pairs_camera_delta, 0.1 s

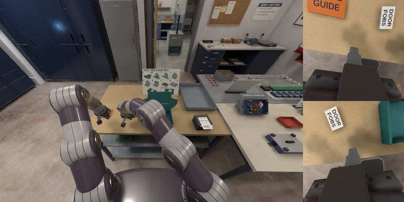R -164 132 797, 0 43 90, 100 0 0, 0. L -346 129 801, 0 51 86, 100 1 -1, 0. Base. Camera 1644, 0 -72 -69

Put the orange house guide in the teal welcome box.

R: position x=-3 y=+0 z=+2 rotation rx=-0.1 ry=+0.1 rz=-0.1 | L: position x=-3 y=+0 z=+3 rotation rx=-0.1 ry=+0.1 rz=-0.1 grip=+1 | base forward=+19 left=+30 turn_left=-0.1
